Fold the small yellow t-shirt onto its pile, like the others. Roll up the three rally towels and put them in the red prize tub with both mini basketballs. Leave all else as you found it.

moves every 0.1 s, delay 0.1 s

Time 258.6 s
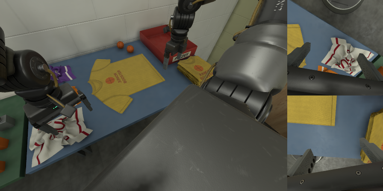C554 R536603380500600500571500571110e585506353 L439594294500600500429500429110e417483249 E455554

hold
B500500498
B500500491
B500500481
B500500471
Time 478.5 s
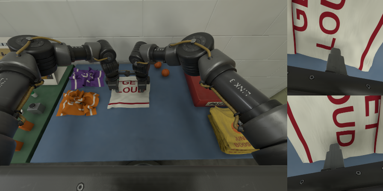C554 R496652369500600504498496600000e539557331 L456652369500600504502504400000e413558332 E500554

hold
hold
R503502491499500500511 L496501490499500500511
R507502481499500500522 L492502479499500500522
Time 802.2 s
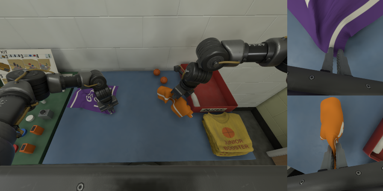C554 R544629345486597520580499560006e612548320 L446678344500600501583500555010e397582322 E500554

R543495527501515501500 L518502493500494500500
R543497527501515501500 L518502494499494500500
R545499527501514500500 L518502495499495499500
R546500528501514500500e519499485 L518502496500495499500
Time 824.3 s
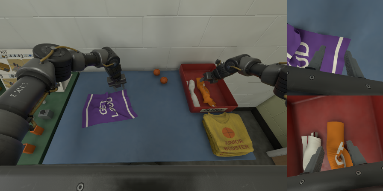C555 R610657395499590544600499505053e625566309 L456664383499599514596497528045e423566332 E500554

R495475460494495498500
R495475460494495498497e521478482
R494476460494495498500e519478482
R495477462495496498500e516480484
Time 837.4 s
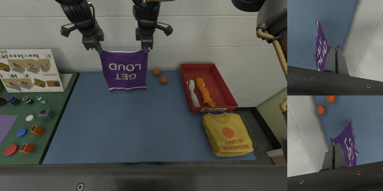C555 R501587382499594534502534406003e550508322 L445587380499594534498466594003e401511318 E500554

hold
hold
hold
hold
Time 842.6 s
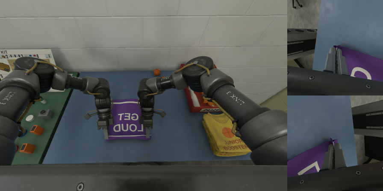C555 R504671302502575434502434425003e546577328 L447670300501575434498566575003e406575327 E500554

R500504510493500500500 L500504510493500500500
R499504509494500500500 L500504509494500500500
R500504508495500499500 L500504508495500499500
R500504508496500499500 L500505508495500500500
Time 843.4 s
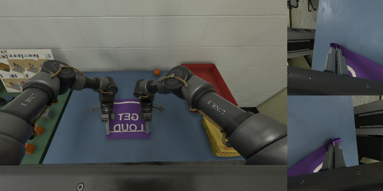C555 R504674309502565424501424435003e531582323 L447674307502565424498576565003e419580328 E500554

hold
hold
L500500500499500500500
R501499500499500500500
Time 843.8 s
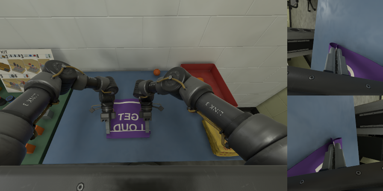C555 R503674309502565424502424435003e531582323 L447674308502565424498576565003e420580329 E500554

hold
hold
R501500499
hold
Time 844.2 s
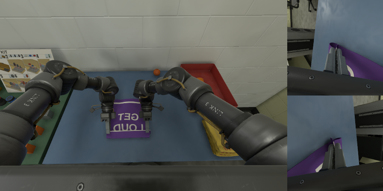C555 R504674309502564423502423436003e531582322 L447674307502564423498577564003e420580329 E500554

hold
hold
R499500501501500501500 L499500501
R497500502501501502500 L498500502
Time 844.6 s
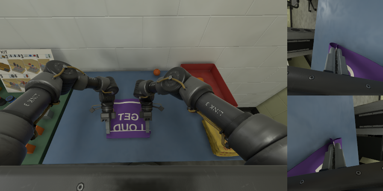C555 R504674309502564424502424436003e532582323 L447674308502564423498577564003e420580328 E500554

R497500503501501502500 L497500503
R497500503501501502510 L497500502500500500510
R498500502501501501507 L498499501500500500507
hold
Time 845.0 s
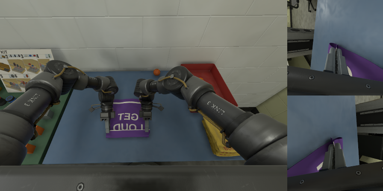C555 R502674310499566425503425434003e533582323 L445674309502564423498577564007e420580329 E500554

R500499500500500500500
R500499499500500500497 L500500500
hold
R501500500500500500506
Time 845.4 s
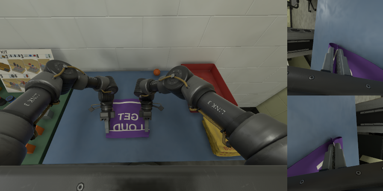C555 R502674310499566425503425434003e533582323 L445674309502564423498577564009e420580329 E500554

hold
R500500500
hold
hold
hold
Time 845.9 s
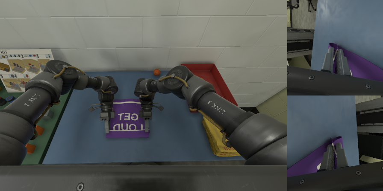C555 R503674310499566425503425434008e533582323 L445674309502564423498577564009e420580329 E500554

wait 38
R500500500500500500509 L500500500500500500508
L500499500
R500499500
hold
hold
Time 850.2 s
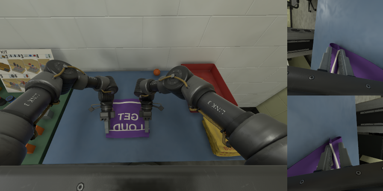C555 R502674310499566425503425434017e533581323 L445674309502564423498577564017e420579329 E500554

hold
R500499501 L500498501
R500495505501500501500 L500495505501500500500
R500491510503501502500 L500492510502500500500
R501489512504501503500 L500490512503500500500
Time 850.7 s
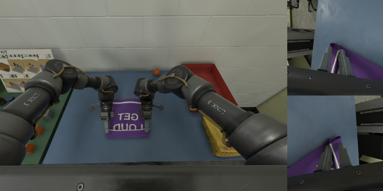C555 R503673311498566425503425434017e535580325 L445672310502565424498576565017e420578329 E500554

R501489511504501503500 L500489512503500500500
R501488508507502504500 L500487510507500500500
R500487507512503506504 L499485508512503497504
R502489504515505511500 L498486504516514481500
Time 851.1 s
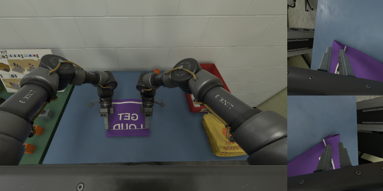C555 R503668315493572431505431428017e546574329 L445668314502570429498571570017e414571330 E500554

R503492500516507516508 L497489500517527465509e449472490
R505494499516508518500 L496492497519536456500
R505495498515508519505 L497492497521539456504
R504495498515508519500 L496493497523540458500
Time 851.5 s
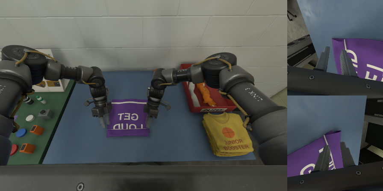C555 R504665316472582450510451414030e576574330 L444664315515582445553540574030e394562325 E500554

R504496497514508519505 L496493497526541459505e447498471
R504498497512506516500 L497497496527539462500e449507467
R504501495509505513504 L497501495528537465504e456509467
R502502495507504512500 L498504495530536467500e463506469
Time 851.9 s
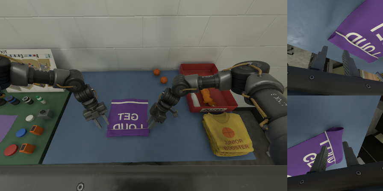C554 R506663315449580469511470405039e596579323 L443661313536585461591478535039e375562313 E500554

R502504494507504512505 L499505495532535469505e465509467
R503504494507504512500 L499505494534534471500
R503503494507504512505 L499504494537533473505
R502503494507504512500 L499505494540532474500e472519461
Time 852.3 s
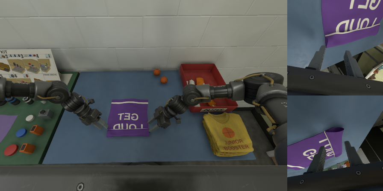C555 R507665313435573480510482402049e608586315 L442663311556579477575439473049e362566300 E500554

R502503494507504512504 L499505494541531476504
R502503494506504512500 L497505494543530478500
R502503495506504512505 L498504495546528479505
R502503495507504512500 L499505494547526481500
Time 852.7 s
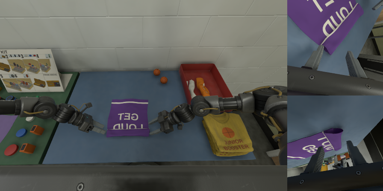C555 R507666311423563490506492401058e616593305 L442665309574567492532455417058e354573287 E500554

R502503495507504511500 L499504494545522484500
R502502496504503507500 L499503496531514490500
hold
R500499501500500501500
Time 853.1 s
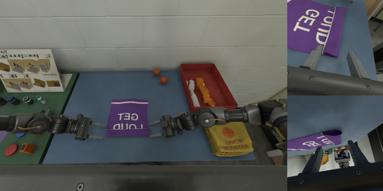C554 R508667309416553498502500400058e620597299 L441667307584553503503500400058e352577282 E500554

hold
hold
R496505499 L503504500
R493510499500500499503 L505509501500501501500
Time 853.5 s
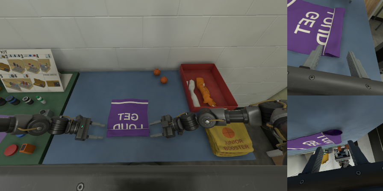C555 R508667309415553498503500400058e620598299 L441667307585553503503500400058e352578282 E500554

R490513500500500498500 L507513502
R491512502500500498503 L506513502500500502503e508506510
R491512501500500498500 L506512501
R492512500 L506511501500500502500
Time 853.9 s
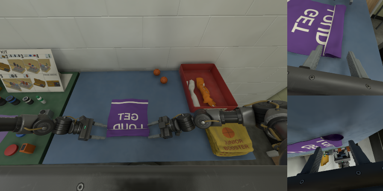C555 R504672309416555498503500400062e615601300 L444672308584555502502500400061e356581285 E500554

R494510499 L505510501
R496508499 L503508501
R498505500 L502505500
L500503500
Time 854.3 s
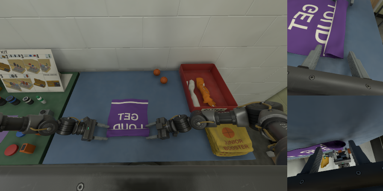C555 R502676309417556498503500400062e612604300 L446676308583556502502500400061e357583287 E500554

R500501500 L500501500
hold
R500501500500500499488 L500500500500500500487
hold
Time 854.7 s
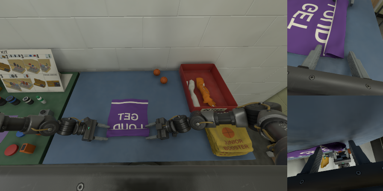C554 R502676309417555498503500400062e612604301 L446676308583556502502500400061e357584287 E500554

hold
hold
R501501500500500500490 L500500500500500500490
R501501500500500500490 L500500500500500500490
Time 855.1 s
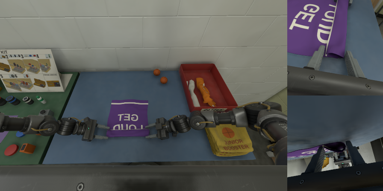C555 R502676309417556498503500400043e612604301 L446676308583556502502500400042e357584287 E500554

R500501500500500500497 L500500500500500500497
hold
hold
hold
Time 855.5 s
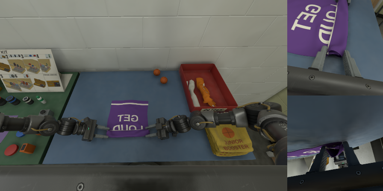C555 R502676309417556498503501400037e612604300 L446676308583556502502500400035e357584287 E500554

R501500500499500500490 L500500500500500500490
R501500500499500500490
R500501500500500499497 L500500500500500500497
hold
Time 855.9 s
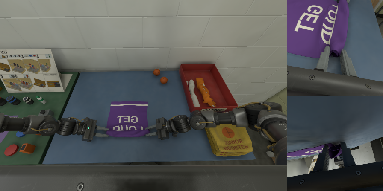C555 R502676309417555498503500400027e612604300 L446676308583556502502500400022e358584287 E500554

hold
hold
R500501500499500500490 L500500500500500501490
R500501500499500500490
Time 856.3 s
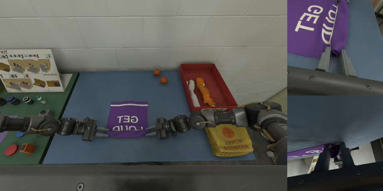C555 R502676309417556498503501400018e612604301 L446676308583556502502500400016e357584287 E500554

R500501500500500500497 L500500501
hold
hold
hold
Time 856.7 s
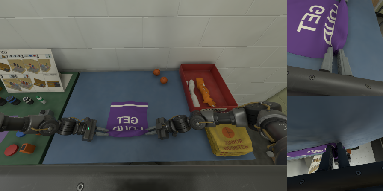C554 R502676310417556498503500400012e612604301 L446676309583556502502500400012e357583287 E500554

R501501500500500500494 L500500500500500500494
R501501500500500500494 L500500500500500500494
L500500500500500500494
hold
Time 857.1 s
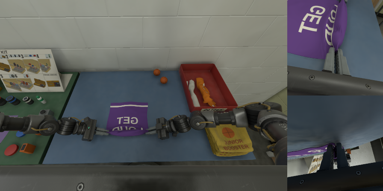C554 R502676310417555498503501400009e612604300 L446676309583556502502500400006e358583287 E500554

hold
hold
L500501500500500500490
hold
hold
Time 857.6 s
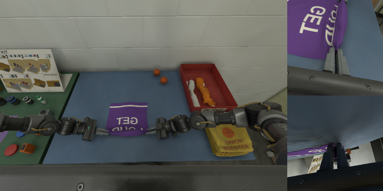C554 R502676310417555498503501400009e612604300 L446676309583556502502501400005e358584287 E500554

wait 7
R500491502497502503500 L499491501497498497500
R500482503494503506500 L499482503495497493500
R500475504493504508500 L499475504494496491500
R500476504491505508500 L499476503492495491500
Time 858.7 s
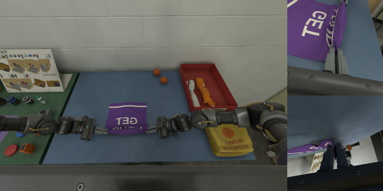C555 R502670310413550498499494400009e615603299 L445670309587550502506495400005e356582285 E500554

R500479504480510508500 L499479503480490491500
R500484503467516507500 L499484502467484491500
R501492502456521503500 L499491502456479494500
R500497502450523500500 L499497501450476497500
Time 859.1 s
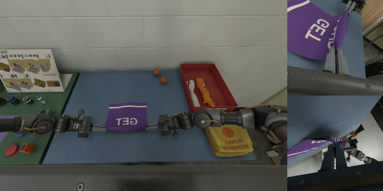C555 R502664312409541498482456412005e618604296 L445664310591541502522455413005e353582281 E500554

R500500501446524499500e501506494 L500499501447475498500e499503496
R500500502445525499490 L499500501445475498500
R501500501445525498500 L499500502445475498500
R501500502446524498500 L499500501445476498500
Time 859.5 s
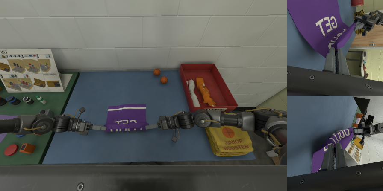C555 R502664312409540498461411474005e618606293 L445663311591540502540411476004e353583279 E500554

R501500501445525498500 L499500501445475499500
R502500501445525498500 L497501501445475499500
R502500501445525498500e501505494 L497501501445475500500e499501496
R503500502445525498500 L496500501445475499500
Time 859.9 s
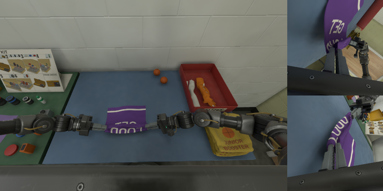C554 R501663313408540498465424555005e617610290 L446663311592540502532424556004e353585277 E500554

R503500502446524497500 L496500502446476500500
R504501502448523497500 L496501501448477500500
R503501501466515498500 L496501501466485500500
R504501501486507498500 L496501500486493501500
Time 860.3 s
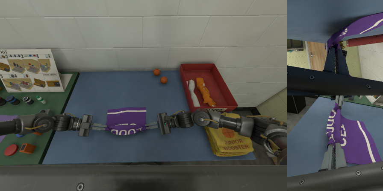C555 R501663313408540498487475596005e617612287 L446663312592540502509475597004e353587276 E500554

hold
hold
R503501500500500499500 L496501500500500501500
hold
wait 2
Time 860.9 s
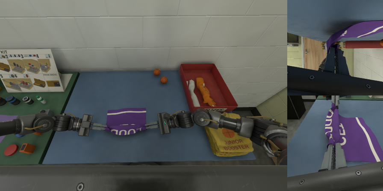C555 R501663313408540498488478597005e617612287 L446663312592540502507478597004e353587276 E500554

R502501502482508498500 L495501500482492500500
R500501503463516498500 L494501499463483500500
R498501503452521498500 L493501499452478500500e497499495
R498501503452521497500 L494500499452479500500e497498495
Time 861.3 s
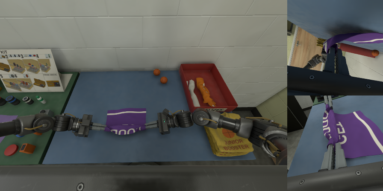C555 R500663314408540498505518598005e616615286 L445663312592540503490518598004e352587274 E500554

R499501502451522497500 L496500500451478499500e499500497
R501500502450522498500 L497500500450478499500
R501500500449523498500e499505494 L498500500449477499500
R501500500449522498500 L498500500449478499500
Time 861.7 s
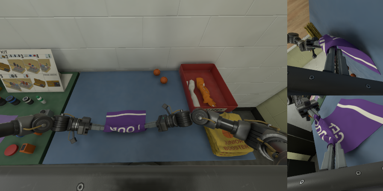C555 R500664315409540498532575559005e614617284 L444663312591540503466574557004e352588272 E500554

R501500500449522498500 L498500500449478499500
R500500501450522498500 L498500500449478499500
R500500501449523498500 L499500500449477499500
R500500500449523499500 L499500499450477499500
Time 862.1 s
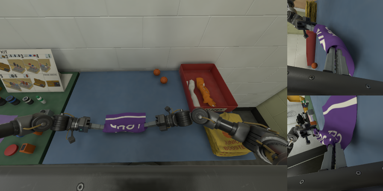C555 R500664315409541498541590486005e612620281 L443663312591541502460590484004e352590270 E500554

R500500500449523499500e497507493 L500500500450477498500e500502497
R500500500452521499500 L500500499452478498500
R500500500469514499500 L500500500468486499500
R500500500487506499500 L500500500486494500500
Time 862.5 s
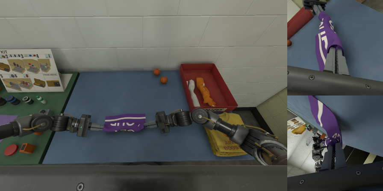C555 R500664315409540498530563428005e611623278 L443663311591541503474563427004e352590269 E500554

hold
hold
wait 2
R500504495500500497500 L500504496501501503500
R501508491501499495500 L500508491502501506500
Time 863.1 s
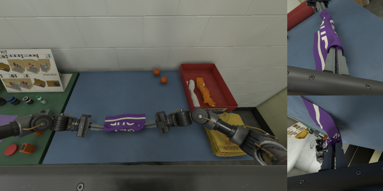C555 R499664315409541498529561427005e611623278 L443663312591541502474561425004e352590269 E500554

R501510488502499493500 L500510488502501507500
R502509488503499493500 L500510488501501507500
R501509489502499492500 L500510489501501508500
R501509490502499492500 L500509490502501508500
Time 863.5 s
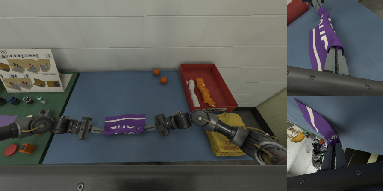C554 R500667310413549498536561429005e611623278 L443667307587549502467560427004e351590268 E500554

R500509491502499492500 L500509491502501508500
R500509491502498493510 L500508492502502507510
R500505494501499495505 L500505495501501505505
R501502497
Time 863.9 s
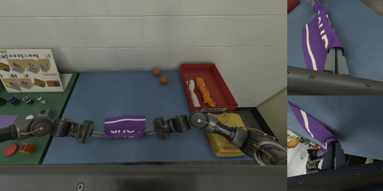C554 R500671307419558498544558431015e610624278 L443671304581558502460559430013e351590268 E500554

L500500499
R501500500500500500497
hold
R500500500500500500512 L500500500500500500509
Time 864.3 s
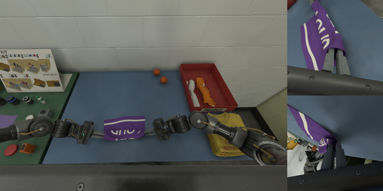C555 R500671306419559498544558431005e610623278 L443671303581559502460558429007e351590268 E500554

hold
hold
hold
hold
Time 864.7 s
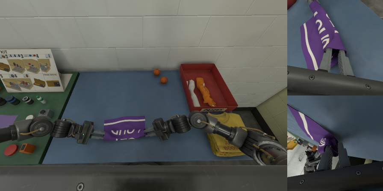C555 R500671306419559498544558431017e610624278 L443671303581559502460558429016e351590268 E500554

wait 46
R501499500 L499499500
R503499500501499500500 L497499500
R507497500502498499500 L493497500502501501500
R510495500503498499500 L490495500503503502500
R512494501504498498500 L489494500504503503500
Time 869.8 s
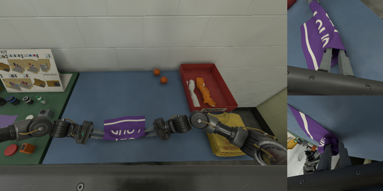C555 R502670306420560498546559433017e612622278 L442670303580560502458559431016e350588267 E500554

R512494500505496498500 L489494499505504503500
R511493500512490497500 L489493499512510504500
R510492500520484496500 L490492500520516505500
R510491501525480495500 L490491500524520505500
